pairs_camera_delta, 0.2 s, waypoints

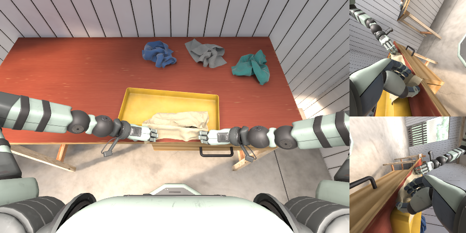R 136 83 679, -21 -2 98, -97 10 -20, 36, tips 13 16 104, 17 63 105, 4 64 105, -10 64 102. L -111 91 684, 14 27 95, -99 0 15, 38, tips 13 -14 104, 18 -65 105, 4 -65 105, -11 -64 102. Base. Head 0 62. Camera 1515, 0 -47 -88

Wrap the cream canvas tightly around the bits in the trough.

R: position x=-6 y=-1 z=+1 rotation rx=+0.0 ry=+0.1 rz=+0.1 grip=+1 thumb thumb_x=+0 thumb_y=+0 thumb_z=+0 index index_x=+0 index_y=+0 index_z=+0 middle middle_x=+0 middle_y=-1 middle_z=+0 ring ring_x=+0 ring_y=+0 ring_z=+0 | L: position x=+1 y=+0 z=+0 grip=+1 thumb thumb_x=+1 thumb_y=-1 thumb_z=+0 index index_x=+0 index_y=+0 index_z=+0 middle middle_x=+0 middle_y=+0 middle_z=+0 ring ring_x=+0 ring_y=+0 ring_z=+0 | base forward=+0 left=+0 turn_left=+0.0 | head pan=+0.1 tilt=-0.1
